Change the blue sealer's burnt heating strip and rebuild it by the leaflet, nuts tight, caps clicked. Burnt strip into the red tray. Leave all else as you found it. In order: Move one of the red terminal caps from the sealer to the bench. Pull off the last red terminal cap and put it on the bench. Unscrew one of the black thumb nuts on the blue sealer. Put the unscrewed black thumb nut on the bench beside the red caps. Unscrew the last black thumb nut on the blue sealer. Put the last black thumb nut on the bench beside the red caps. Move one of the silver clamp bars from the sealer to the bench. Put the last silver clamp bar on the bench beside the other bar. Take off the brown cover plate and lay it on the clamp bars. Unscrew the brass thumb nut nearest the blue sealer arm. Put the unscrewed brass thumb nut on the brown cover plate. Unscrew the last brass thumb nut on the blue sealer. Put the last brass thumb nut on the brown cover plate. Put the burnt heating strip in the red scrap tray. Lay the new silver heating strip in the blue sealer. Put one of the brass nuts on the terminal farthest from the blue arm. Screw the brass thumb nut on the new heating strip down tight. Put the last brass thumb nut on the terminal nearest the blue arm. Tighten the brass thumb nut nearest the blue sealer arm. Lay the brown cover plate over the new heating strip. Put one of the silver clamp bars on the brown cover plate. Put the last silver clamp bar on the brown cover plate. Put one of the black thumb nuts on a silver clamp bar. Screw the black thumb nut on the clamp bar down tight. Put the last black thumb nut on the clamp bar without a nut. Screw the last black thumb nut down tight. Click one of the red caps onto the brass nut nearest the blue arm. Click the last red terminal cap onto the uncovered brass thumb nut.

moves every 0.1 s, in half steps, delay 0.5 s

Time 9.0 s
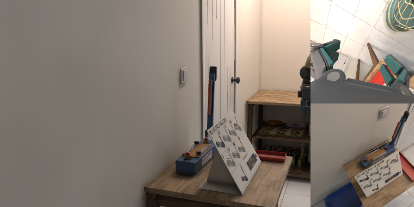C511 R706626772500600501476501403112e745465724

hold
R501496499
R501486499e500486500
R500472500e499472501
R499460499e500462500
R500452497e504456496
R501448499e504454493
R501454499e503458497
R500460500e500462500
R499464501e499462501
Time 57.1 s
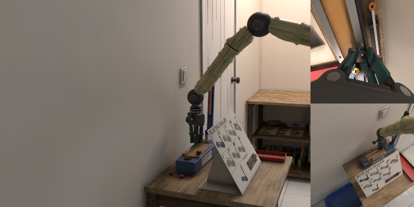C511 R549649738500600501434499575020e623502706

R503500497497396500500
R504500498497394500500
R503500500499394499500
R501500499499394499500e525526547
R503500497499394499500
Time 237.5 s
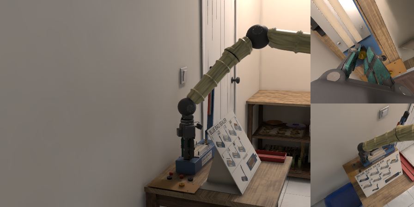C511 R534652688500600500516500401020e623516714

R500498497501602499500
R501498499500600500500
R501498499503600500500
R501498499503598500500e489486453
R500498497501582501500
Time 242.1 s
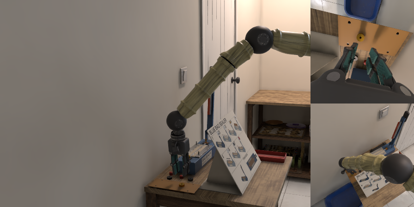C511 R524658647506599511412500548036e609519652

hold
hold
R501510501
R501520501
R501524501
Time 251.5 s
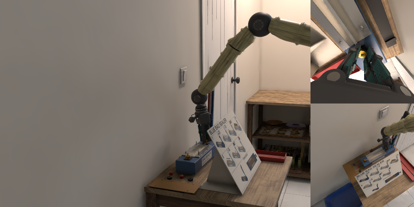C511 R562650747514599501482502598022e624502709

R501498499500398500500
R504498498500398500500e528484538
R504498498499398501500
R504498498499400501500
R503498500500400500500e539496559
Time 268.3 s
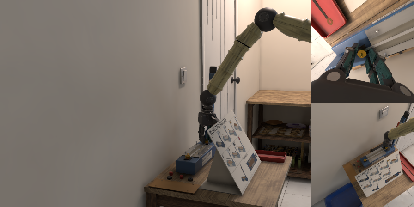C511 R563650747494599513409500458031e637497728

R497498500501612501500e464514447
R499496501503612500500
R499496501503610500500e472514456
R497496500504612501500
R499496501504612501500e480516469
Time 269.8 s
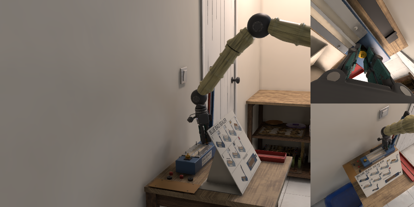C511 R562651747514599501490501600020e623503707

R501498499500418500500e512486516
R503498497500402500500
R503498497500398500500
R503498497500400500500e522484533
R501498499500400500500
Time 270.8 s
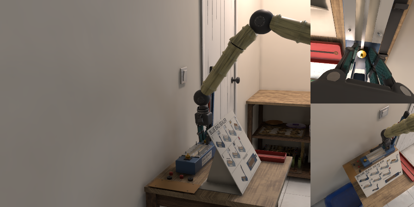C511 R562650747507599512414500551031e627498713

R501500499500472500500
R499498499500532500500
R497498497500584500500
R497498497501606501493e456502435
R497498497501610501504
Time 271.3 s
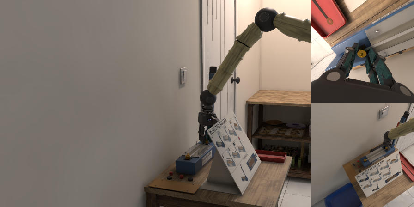C511 R563650747494599513409500458031e637497728

R497496497501612501500e463514446
R497496500503612500500
R497496500503610500500e471516458
R497496500501610501500
R497496500503608503500
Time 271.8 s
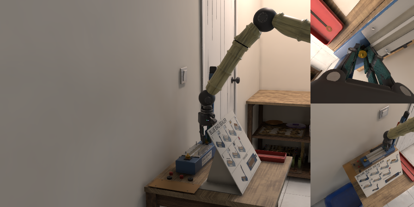C511 R563651747499599513400500494022e633496721

R497496500504602501510e484514475
R497496500503558500509
R497496500501510501500
R501498499501456501500
R503498497501416501500
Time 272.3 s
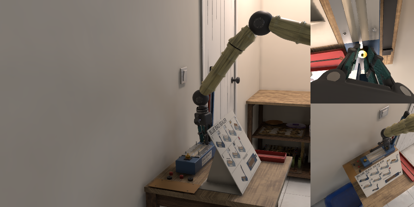C511 R563651747512599506445501584022e625501710

R503498497501400501500
R501498499500400500500e517486526
R503498497500400500500
R503498500500398500500e526484539
R504500498500398500500
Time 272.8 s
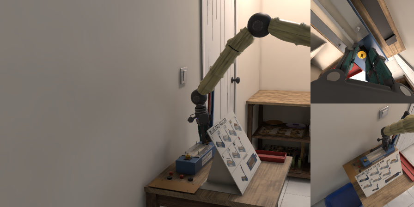C511 R562651747513599503474500597031e624502708

R501498499500400500500
R501498499500400500500e540496560
R503500500500406500485
R503500500499432501500
R501498499500464500500
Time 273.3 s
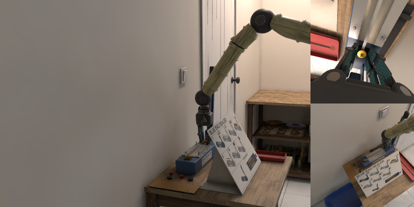C511 R562651747505599513405500532031e629498716

R499498499500486500500
hold
R499498499501500501496
hold
hold
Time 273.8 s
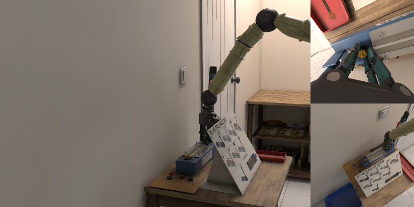C511 R563651747493599512414500449021e639497730

hold
R499498501500546500500
R497498500500590500500e461496444
R496496499501604501500
R496496499501604501500
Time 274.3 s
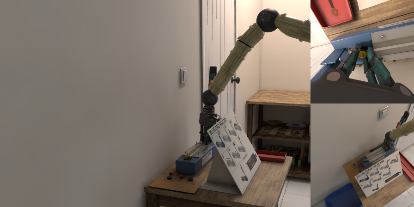C511 R563651747492599512418500443020e639497731

R497496500501602501500e464508444
R497496500503602500500
R497496500503586500500e475512462
R497496500504572501500
R499496501504564501500
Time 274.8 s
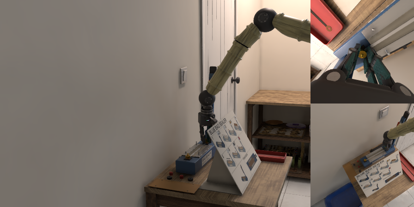C511 R563651747499599513400500492020e633497722

R497496500501562501500e489510482
R497496500501562501500
R497496500503562500500
R497496500503562500500e491508486
R497496500501558501500
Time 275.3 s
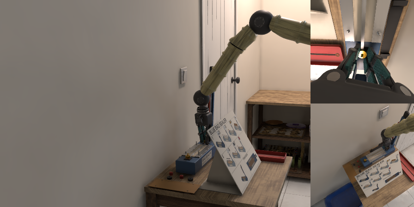C511 R562651747510599509427501569020e626500711

R499496501501536501500
hold
R499496499501504501500
hold
R499496499501502501511
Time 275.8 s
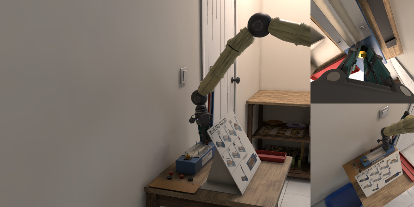C511 R562651747514599503477501597020e623503708

R499494499500498500500
R499494499500488500500
R501498499501456501500
R501500499501422501500
R501498496500408500500e512486516
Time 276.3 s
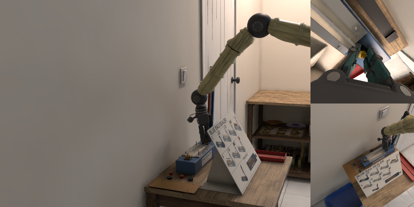C511 R562651748514599501492500600020e623503707

R503498497500404500500
R504498498500406500500e520484531
R501498499500404500500
R503500497500406500500
R501498499500410500485e529490542
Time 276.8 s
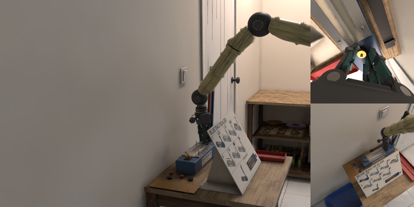C511 R562651748512599506460500592031e624501708

R501498499500436500500
R503498500500466500500
R499498499501486501500
hold
hold
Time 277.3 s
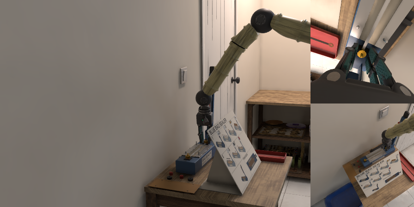C511 R562651747503599513403500523031e629497716

hold
hold
R497498500500530500500
R497498500500560500500e482508476
R497498500500572500500
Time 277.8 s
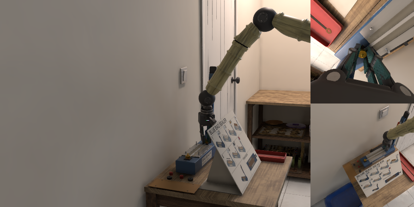C511 R563651747498599514401500489020e633496721

R497498500501572501500
R497498500501572501500
R497498500501572501500
R497498500501572501500e484510475
R497498500503570500500
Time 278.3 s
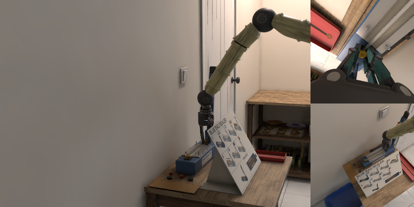C511 R563651747502599514401501511020e631497719

R499498501501554501500
R501498499500478500500
hold
hold
hold
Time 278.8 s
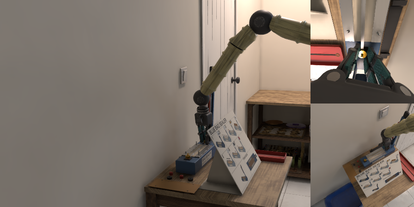C511 R562651747510599509428501570021e626500711

hold
R501498499499502501511
hold
hold
hold
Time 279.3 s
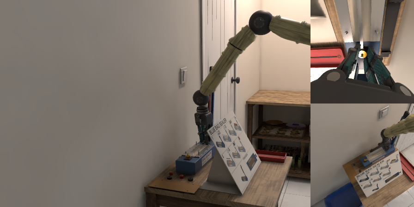C511 R562651747510599509429501571021e625500710

hold
hold
hold
hold
R501496496
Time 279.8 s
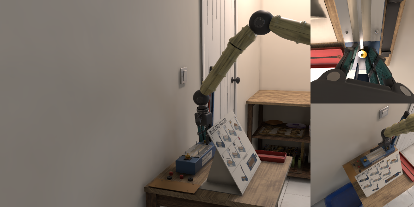C511 R563651747510599509430501571032e626500711

R501494496
hold
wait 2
R500486497
R497472495500496500500e507480501
R486468480500484500500e507478495
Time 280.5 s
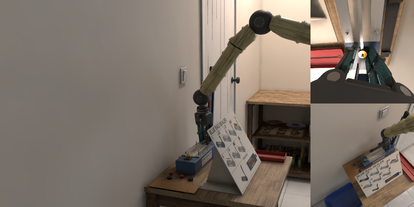C511 R562650747510599509430501572032e626499711

R472468462499472501500e502482489
R454466438499460501500e497482479
R446466420499450501540
R448472405496448502540
R451480395496448502540
R458490391496448502540
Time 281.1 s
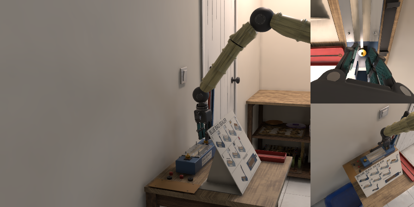C511 R561646745509599509426501568032e627496710

R465500386496450502528e485502465
R469508387497454500500e485508468
R469512387497454500500
R468514389494454500500
R465518389494452500500
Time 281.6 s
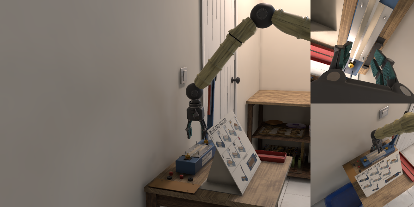C511 R547638722504599509404501528073e625492702

R464526393496450499500
R460536398496448499500e476556470
R456548402494444500500e474570475
R456556408494444500500e473580470
R457562413496444499500e474590466
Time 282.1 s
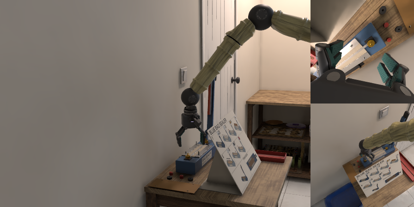C511 R538641691500600507402501482101e620495691

R457564419496444499500e477598463
R463558433497452500500e482588463
R471546445497464500500e488574468
R481530461497474500500
R489518479499484501500
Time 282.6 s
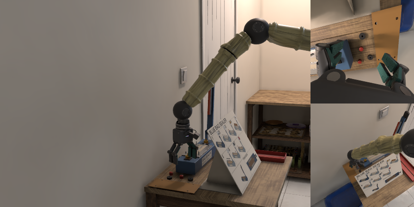C511 R526652663499600503424501435101e612512681

R494508492
hold
R500500500500500500500
R501498499
hold
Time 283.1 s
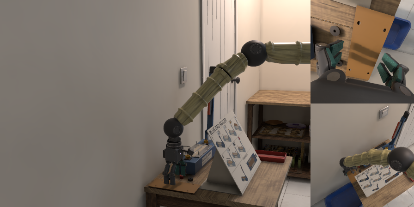C511 R517666645501600501456501410101e608534672

hold
hold
R500510500
R499520501
R499524501
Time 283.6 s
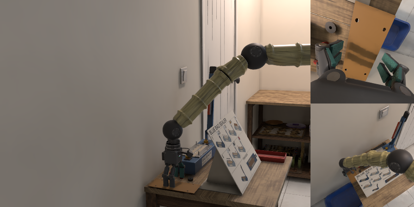C511 R516667644500600500459500409101e608536670

R497518500
R501510499
R501502499
hold
R500498500500500500485
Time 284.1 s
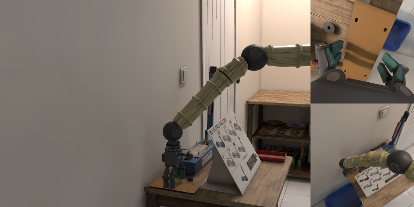C511 R517670644500600500459501409101e608538670

hold
hold
hold
hold
R501498499499500501495
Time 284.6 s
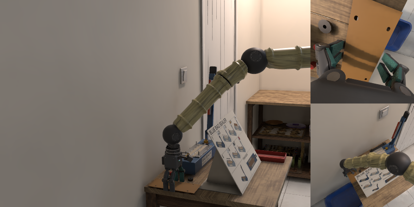C511 R516673644500600500459500409101e608541669

hold
hold
R501500499
hold
hold
R500486500
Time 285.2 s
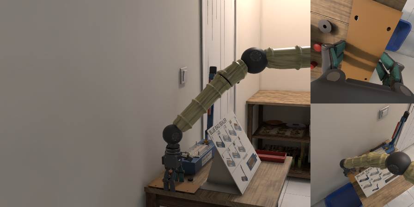C511 R516672645500600500459500409091e608540670

R501472501500502500500
R511460512500510500500
R523454528501522499500
R534438546501534499500
R541428563500544500500e520404555
R543426575500552500500
R543432587500556497500
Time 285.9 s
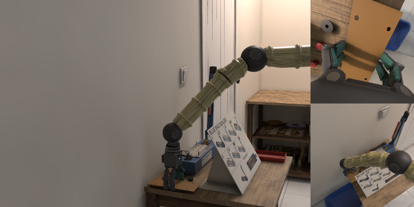C511 R516670645500600500458500409091e608537670

R538444595500560497500
R535460603500562497500
R531474610501562499500e526462549
R530484614501562499500e523476550
R527496615501562499500e518488543
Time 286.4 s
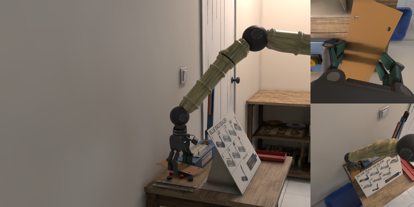C511 R525653659499600500430499429091e612514682

R527504612501562499500e515496540
R523508606501560499500e514502536
R520510598500556500500e511508533
R516512578501544501500e507510525
R510508555503530500500
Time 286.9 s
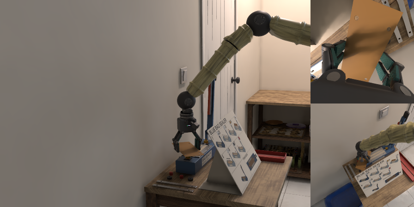C511 R534643688499600500402499480091e620500696

R508506534503520500500
R505502518500512500500
R505500510
hold
R500498497501500501500
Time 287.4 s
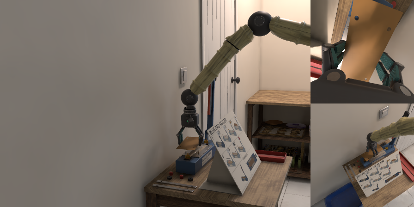C511 R540646716500600499406500534091e623501706

hold
hold
hold
hold
R512500495
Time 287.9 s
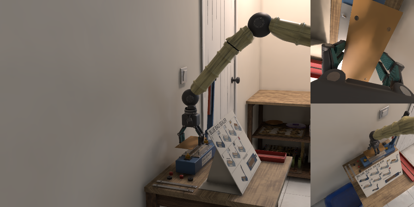C511 R541647722500600500410500543091e624502708

R526502488
R532500485
R532500485
R523504489
R514508494
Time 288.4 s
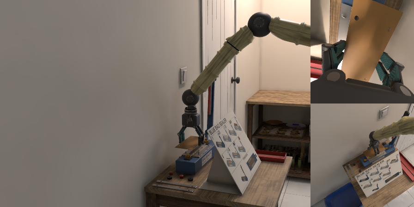C511 R541647721500600500410500543091e624502708

R505506497
hold
hold
hold
R501500499
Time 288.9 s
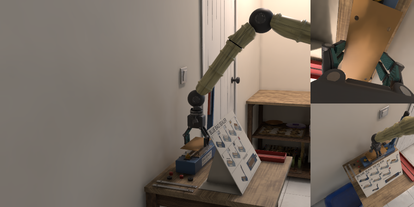C511 R548648718499600500410499543091e625498707

R500506500
R500508500
R501508499
R501508499
R501508499
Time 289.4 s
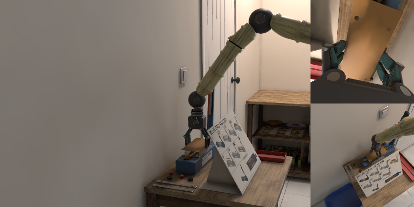C511 R549649718500600500410500543091e625498707

R501508499
R501510499
R501510499
R500508500
R500504500
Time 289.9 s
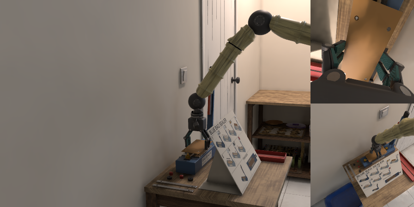C511 R549651718500600500410500543091e624500707

hold
R501498499500500500500
hold
hold
R501498499500500500510
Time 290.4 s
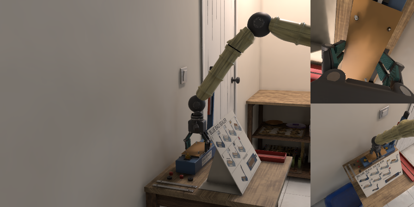C511 R549654718500600500410500543091e623502706

R501498499500500500508
hold
hold
hold
hold
R500488497500498500500
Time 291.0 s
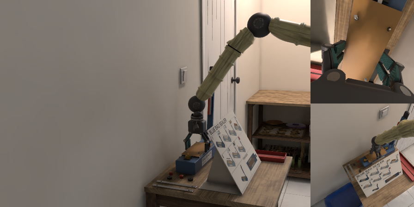C511 R549655718500600500410500543095e623503706

R495476490500492500460e506486505
R484466473500482500460e504484498
R475462453500472500460
R463458430500462500460
R455458415500456500475
R450464405500450500500
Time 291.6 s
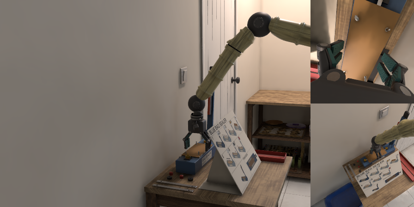C511 R548653717500600500409500542099e623502706

R450478402500446500500e482514466
R453498399500442500500
R456514399500442500500
R458526399500444500500
R461534399499444501500
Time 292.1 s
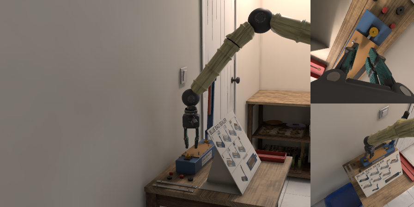C511 R539643700500600500400500509032e622498701

R464542402499444501500
R465548407499444501500
R468554410499446501500e478578456
R469554414499448501500
R473546428499456501500
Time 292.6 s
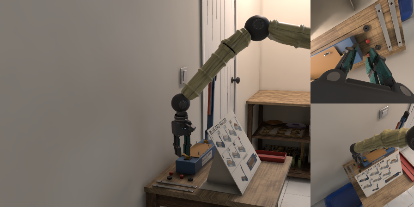C511 R526645672501600501410501456032e616506689

R479536442499464501500
R486524461500476503500
R491514476500486503500
R495504490
hold
